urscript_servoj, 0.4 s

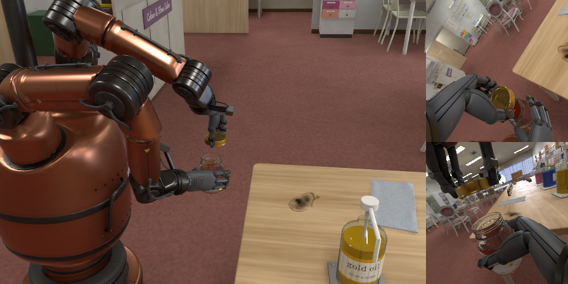R joints 11 69 1 122 -44 -68 53, 453 10 71, 15 93 -34, 99 -16 0, 65, tips 11 0 105, 17 82 106, 3 74 106, -11 77 102. L joints -70 76 -61 89 8 60 101, 468 -1 180, 0 0 -100, -19 -98 0, 50, tips 14 -10 105, 18 -73 105, 3 -74 105, -10 -68 102. Torso joints 207. Camera 635 -971 664, -16 88 -45, 99 16 -3
servoj([0.1999, 1.1969, 0.0093, 2.1211, -0.7603, -1.1897, 0.9215]) # right
rq_move(50) # right
set_thumb([0.011, 0.000, 0.105]) # right
set_index([0.017, 0.082, 0.106]) # right
set_middle([0.003, 0.074, 0.106]) # right
set_ring([-0.011, 0.077, 0.102]) # right
servoj([-1.2260, 1.3342, -1.0627, 1.5589, 0.1434, 1.0447, 1.7628]) # left
rq_move(95) # left
set_thumb([0.014, -0.010, 0.105]) # left
set_index([0.018, -0.073, 0.105]) # left
set_middle([0.003, -0.074, 0.105]) # left
set_ring([-0.010, -0.068, 0.102]) # left
set_torso([0.207])

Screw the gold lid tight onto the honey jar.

servoj([0.1929, 1.1974, 0.0112, 2.1263, -0.7719, -1.1842, 0.9181]) # right
rq_move(99) # right
set_thumb([0.014, 0.037, 0.103]) # right
set_index([0.017, 0.063, 0.109]) # right
set_middle([0.003, 0.059, 0.103]) # right
set_ring([-0.011, 0.068, 0.102]) # right
servoj([-1.0859, 1.4287, -1.1035, 1.3338, 0.3475, 1.4922, 2.2064]) # left
rq_move(142) # left
set_thumb([0.016, -0.053, 0.089]) # left
set_index([0.017, -0.046, 0.101]) # left
set_middle([0.004, -0.057, 0.102]) # left
set_ring([-0.009, -0.062, 0.101]) # left
